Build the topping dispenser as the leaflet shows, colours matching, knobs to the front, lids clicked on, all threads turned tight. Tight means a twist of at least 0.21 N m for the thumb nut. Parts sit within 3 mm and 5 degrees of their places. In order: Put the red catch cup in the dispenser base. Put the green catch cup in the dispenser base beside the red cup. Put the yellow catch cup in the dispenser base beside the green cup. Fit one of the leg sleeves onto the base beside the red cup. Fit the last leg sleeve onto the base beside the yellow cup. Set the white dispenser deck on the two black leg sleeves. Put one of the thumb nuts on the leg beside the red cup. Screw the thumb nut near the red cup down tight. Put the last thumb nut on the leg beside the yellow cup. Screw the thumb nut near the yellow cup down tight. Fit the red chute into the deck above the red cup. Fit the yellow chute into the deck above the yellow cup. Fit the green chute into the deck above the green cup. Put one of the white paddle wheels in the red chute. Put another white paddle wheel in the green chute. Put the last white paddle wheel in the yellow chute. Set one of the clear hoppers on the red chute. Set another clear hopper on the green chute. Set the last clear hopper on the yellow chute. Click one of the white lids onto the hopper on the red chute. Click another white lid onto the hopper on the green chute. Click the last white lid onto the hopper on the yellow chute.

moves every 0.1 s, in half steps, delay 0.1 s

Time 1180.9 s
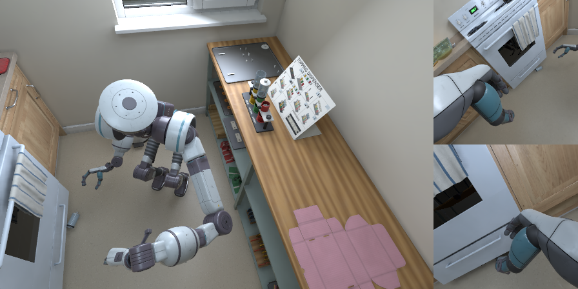C556 R297933445474544414404486523072t522512653i530604655m506604654e368841563 L419799299500600501600500496046t522475653i530409655m506409654e521811342

R501552502e523548487 L500550500e497558493
R500546500e517544489 L500546500e496554491
R499540498e516540492 L500542500e498550488
R499540498e516540492 L500542500e498550488
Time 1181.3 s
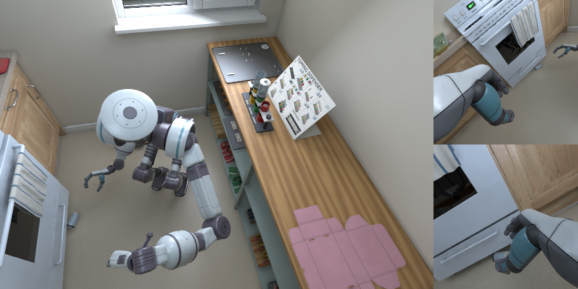C556 R297943445473544414404486523072t522512653i530604655m506604654e373851560 L419810298500600501600500497046t522475653i530409655m506409654e520824340

R500542500e515540490 L500540500e498548488
R500540500e513540490 L500536500e498546490
R499542498e513540489 L500538500e499546492
R499540498e515540488 L501540502e500544494
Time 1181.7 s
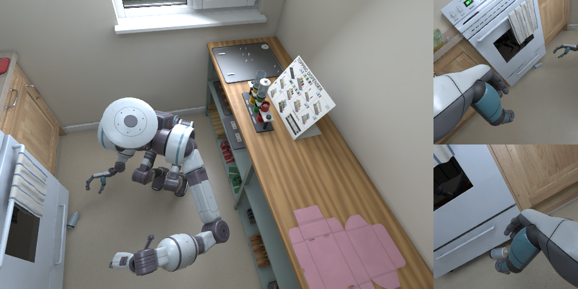C556 R297952445473544414404486523072t522512653i530604655m506604654e376860558 L419818298500600501600500497046t522475653i530409655m506409654e520834338

R500540500e516540487 L501540502e500542496
R500534500e519536488 L501532502e500536494
R500524500e522530491 L501522502e497528493
R500512500e519518493
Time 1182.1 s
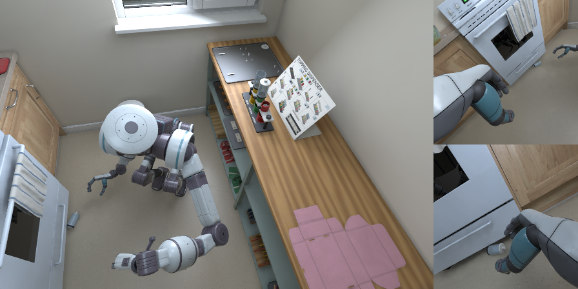C556 R296961444474544414404486523072t522512653i530604655m506604654e380868556 L419826299500600501600500497046t522475653i530409655m506409654e520843337

Re511506496
R500500500
hold
hold
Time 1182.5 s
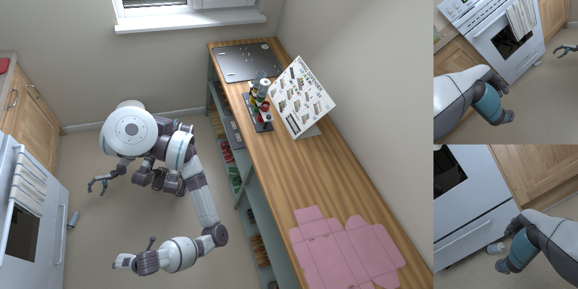C556 R297962444473544414404486523072t522512653i530604655m506604654e382870555 L419827299500600501600500497046t522475653i530409655m506409654e520845336

R485510499498502501500t500502500i500498500m500498500e474504499
R467518498497504499500t500506500i500497500e444508498
R447532495497504499500t500502500i500499500m500499500e415514492
R431542493499506498500m500499500e423526478
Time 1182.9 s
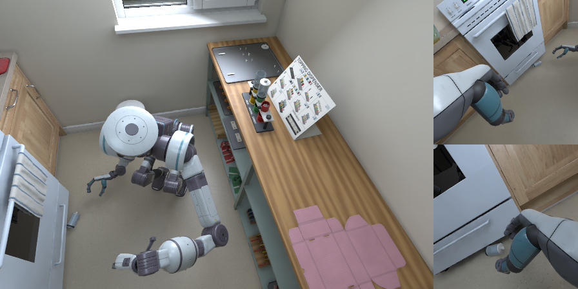C556 R293964444472543414404487524069t522514653i530602655m506603654e376871555 L419827299500600501600500497046t522475653i530409655m506409654e520845336

R422548487499508498500e441540463
R423550483499508496500e465548454
R427552477499508496500e480556443
R431552471499510498500
